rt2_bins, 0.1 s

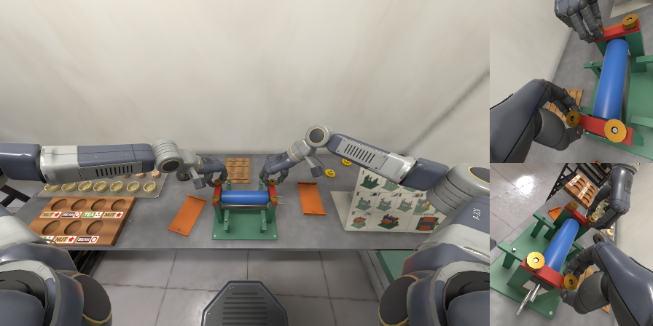R 469 -104 1019, -1 0 -100, -1 100 0, 19, tips 14 30 124, 24 64 126, 6 64 125, -10 42 57, -22 42 51. L 470 105 1019, 1 1 -100, -65 76 0, 18, tips 16 -31 124, 24 -65 126, 6 -63 126, -10 -41 57, -21 -41 52. Base. Head 0 48. Camera 114 1 1527, 67 0 -75, 0 -100 0

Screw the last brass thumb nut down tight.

0 128 128 128 127 128 107 245 128 128 128 128 128 128 128 128 128 128 128 128 128 128 128 128 128 129 128 129 108 246 128 128 128 128 128 128 128 128 128 128 128 128 128 128 128 128 128 128 128 128
